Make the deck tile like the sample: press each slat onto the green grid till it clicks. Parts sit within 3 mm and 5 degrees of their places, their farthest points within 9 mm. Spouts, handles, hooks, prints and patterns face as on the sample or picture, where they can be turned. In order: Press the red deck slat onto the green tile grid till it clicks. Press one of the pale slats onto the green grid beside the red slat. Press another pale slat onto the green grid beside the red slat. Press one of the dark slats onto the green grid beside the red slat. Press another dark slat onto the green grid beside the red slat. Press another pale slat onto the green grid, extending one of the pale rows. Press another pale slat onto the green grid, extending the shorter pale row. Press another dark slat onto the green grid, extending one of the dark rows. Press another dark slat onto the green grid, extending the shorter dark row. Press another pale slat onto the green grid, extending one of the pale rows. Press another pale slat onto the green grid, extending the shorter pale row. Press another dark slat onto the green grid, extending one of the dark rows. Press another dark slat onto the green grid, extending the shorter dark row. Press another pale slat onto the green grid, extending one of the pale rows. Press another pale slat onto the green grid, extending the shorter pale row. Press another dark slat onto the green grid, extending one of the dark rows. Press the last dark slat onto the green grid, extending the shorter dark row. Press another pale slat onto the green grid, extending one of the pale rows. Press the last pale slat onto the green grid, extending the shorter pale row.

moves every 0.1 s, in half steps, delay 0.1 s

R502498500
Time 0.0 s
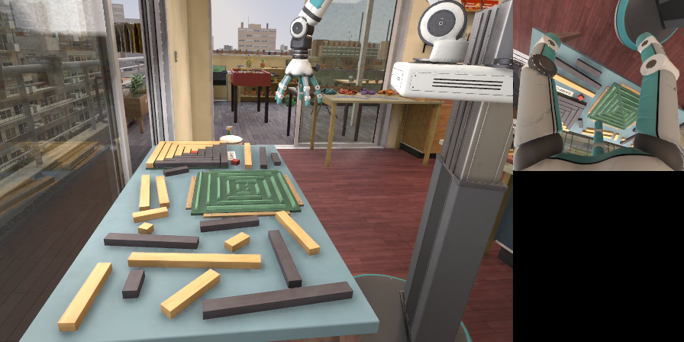C521 R541542560500600500469500405158t500410647i585472647m553573647r447573647l415472647e596402523

Ri502499499l498499499
Ri510497495l490497495
Ri519494489l481494489
Ri518494489l482494489
Ri516495489l484495489
Ri512496491l488496491
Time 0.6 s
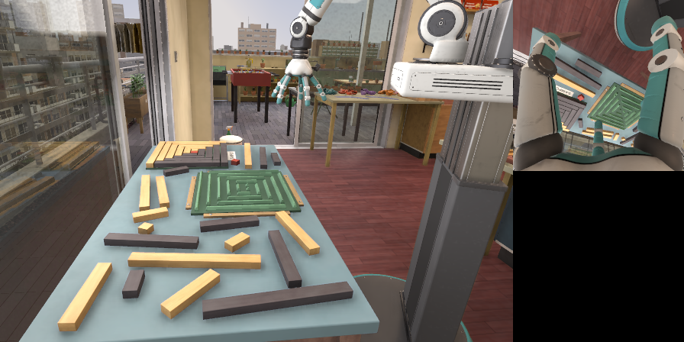C521 R541542560500600500469500405158t500410647i603466637m553573647r447573647l397466637e596402523

hold
hold
hold
R500500500500504500500t500504500m498497500r502497500
R496500499500508500500t500507500m496494500r504494500
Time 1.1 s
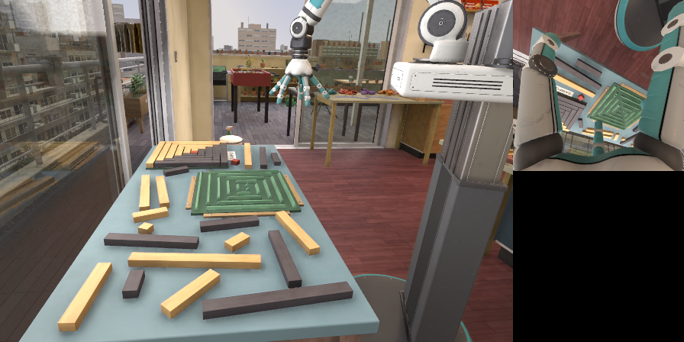C521 R541542560500600500469500405158t500410647i613463629m553573647r447573647l387463629e596402523

R490500498500516500500t500510500m494492500r506492500
R485502495500526500500t500510500m494492500r506492500
R479504494500534500500t500509500m494492500r506492500
R477504495500536502500t500507500m494492500r506492500
R475504495500536502500t500505500m494491500r506491500
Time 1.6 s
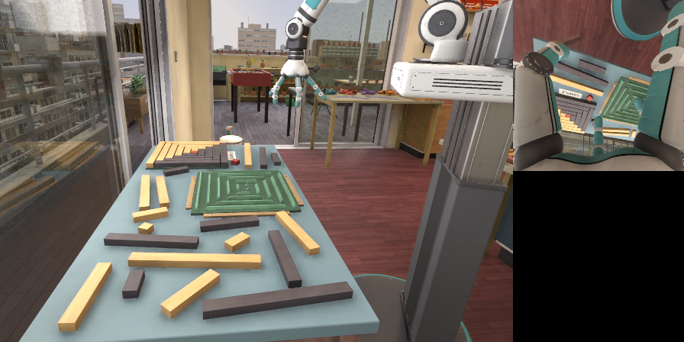C521 R536543559500600500448500415133t500425647i613463629m544560647r456560647l387463629e593404523

R475504495500538500500t500505500m494491500r506491500
R475506495500538500500t500506500m494491500r506491500
R477506495500538500500t500507500m493491500r507491500
R475506495500536500500t500508500m493491500r507491500
R475508495500536502500t500508500m493491500r507491500
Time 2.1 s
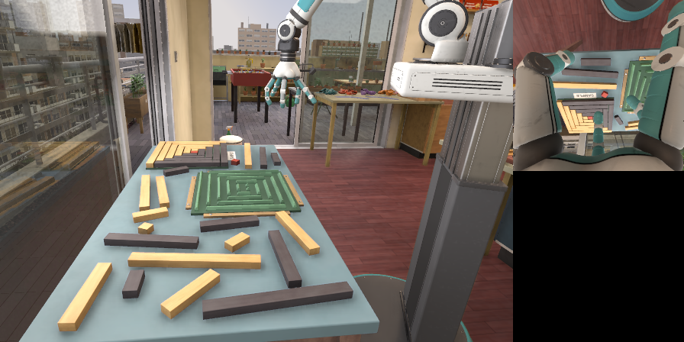C521 R528545557501600500419500441102t500436647i613463629m533546647r467546647l387463629e587407523

R475508495500538502500t500508500m493491500r507491500
R477508495500538500500t500508500m493491500r507491500
R475510495500536500500t500509500m493490500r507490500
R477510495500536500500t500510500m493490500r507490500
R477510495500538500500t500510500m497495500r503495500
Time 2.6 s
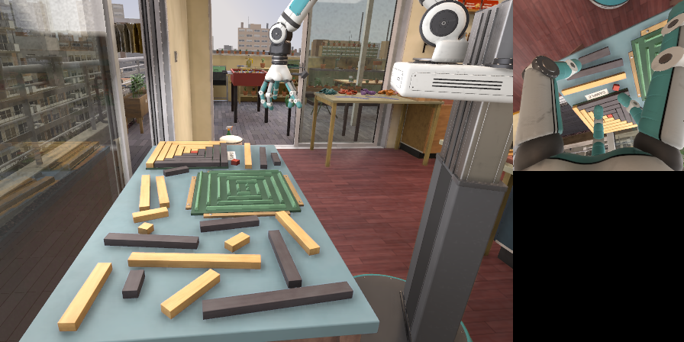C521 R520548555501600500404500473070t500450647i613463629m523532647r477532647l387463629e582411524

R475510495500538502500t500511499m497496499r503496499
R475510495500538502500t500511500
R475510495500538500500t500501499
R477510495500536500500t500509497i498501502m494491497r506491497l502501502
R475510495500536502500t500502500i500501500m500499500r500499500l500501500
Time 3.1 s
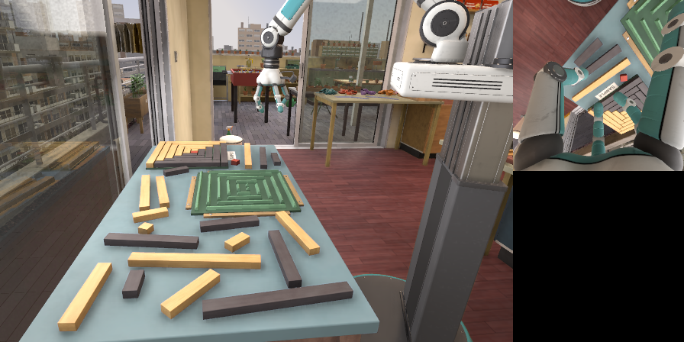C521 R513551554501600500400501506056t500460646i613463629m520528646r480528646l387463629e578415524

R477510495500538502500t500503501i500500499m501501501r499501501l500500499
R475510495502538500500t500499501i501500499m501502501r499502501l499500499
R477510495500536500500t500510496i497500502m494493497r506493497l503500502
R477510495500536500500t500502500i501499500m501501500r499501500l499499500
R475508495500538500500m502503501r498503501
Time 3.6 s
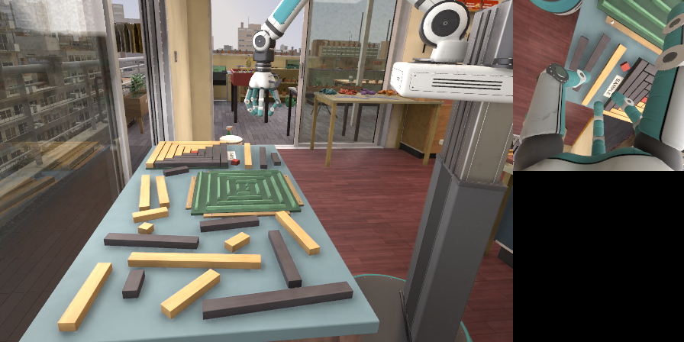C521 R506554552500600500409500541042t500469644i611464630m517523645r483523645l389464630e573419524

R475508495500538502500
R475508495500538502500
R477508495500536500500
R477508495500536500500
R477508495500538502500
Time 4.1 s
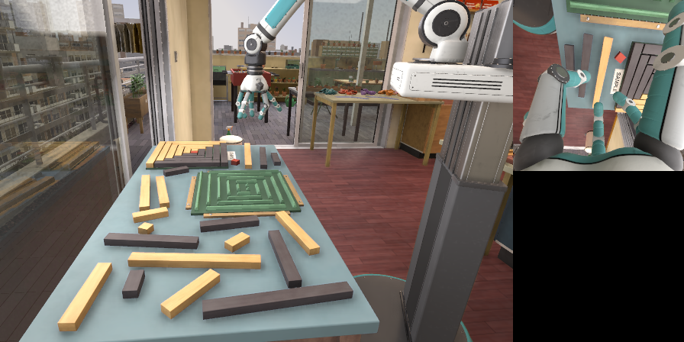C521 R498557551501600500429500570051t500467646i613463629m520527647r480527647l387463629e568425523

R475506495500538502500
R475506495500536500500
R474504497500536500500
R476506497500538500500
R477504495500538502500
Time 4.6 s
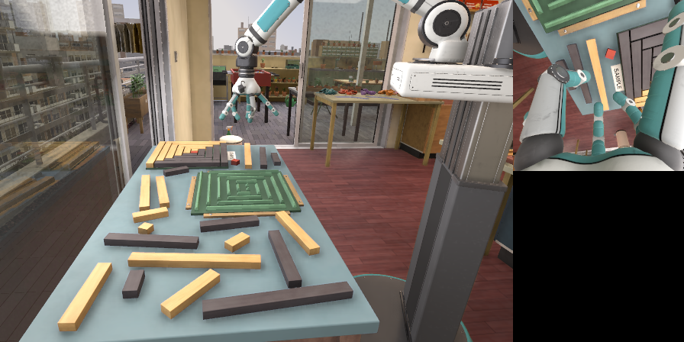C521 R491559549500600500459500591051t500466646i613463629m520527647r480527647l387463629e564430523

R477502495500536502500
R477500495500536500500
R477500495500534500500
R482500496502526500500
R490498498500518500500
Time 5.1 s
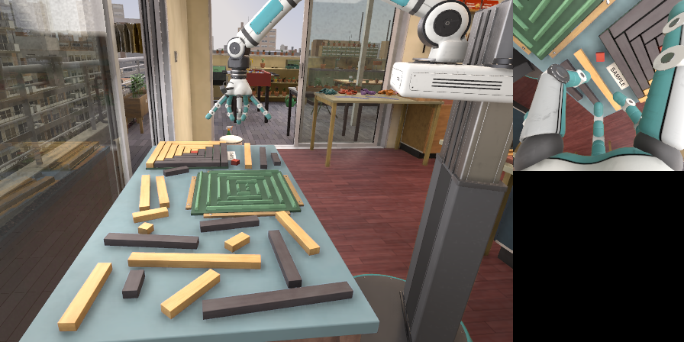C521 R483560548500600500491500600051t500466646i613463629m520527647r480527647l387463629e560435522

R496498499500510502500
hold
hold
R504498501500500500500
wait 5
R504496503
hold
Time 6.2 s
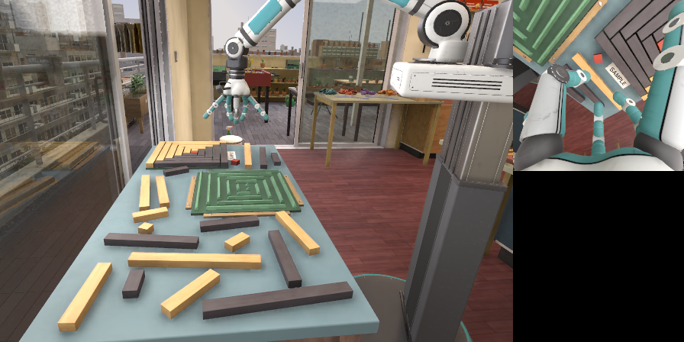C521 R482560547500600500498500600051t500466646i613463629m520527647r480527647l387463629e560436522

R504498501
hold
hold
R502500500
R504510501e498516502
R504526501e500532502
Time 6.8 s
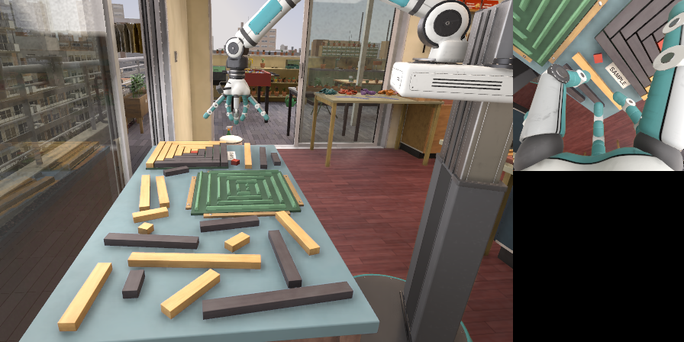C521 R482561548500600500498500600051t500466646i613463629m520527647r480527647l387463629e560436522

R504538501e500544502
R502546502e498550502
R502550502e496552501
R502548500e496550501
R502542500e498546502
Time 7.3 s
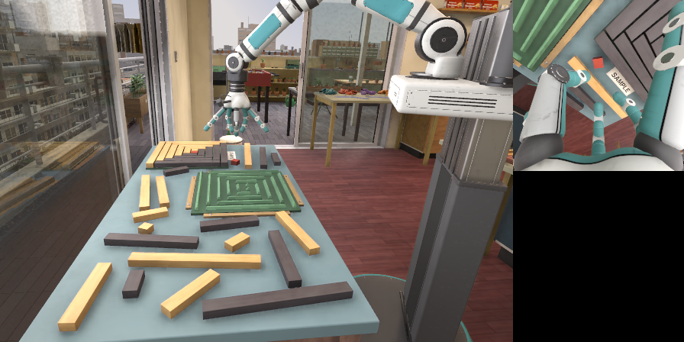C521 R483573548500600500498500600051t500466646i613463629m520527647r480527647l387463629e559447522

R502538500e498544500
R504536501e500542500
R504536501e500544500
R502540500e498546500
R502540500e498546502
